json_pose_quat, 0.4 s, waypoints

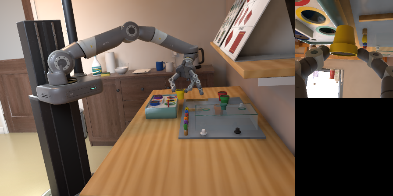R 443 459 119, 20 -74 -64, 96 28 -3, 47, tips 0 -37 176, 30 109 168, 0 33 178, -30 109 168. Base. Camera 1184 -564 422, -67 69 -26, 73 68 -9
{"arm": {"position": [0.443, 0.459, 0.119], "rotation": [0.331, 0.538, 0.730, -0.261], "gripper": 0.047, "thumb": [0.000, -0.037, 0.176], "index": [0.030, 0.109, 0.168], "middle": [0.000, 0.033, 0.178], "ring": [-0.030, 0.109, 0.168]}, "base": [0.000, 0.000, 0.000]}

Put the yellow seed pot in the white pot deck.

{"arm": {"position": [0.411, 0.453, 0.119], "rotation": [0.277, 0.664, 0.617, -0.319], "gripper": 0.033, "thumb": [0.000, -0.033, 0.175], "middle": [0.000, 0.028, 0.176]}}
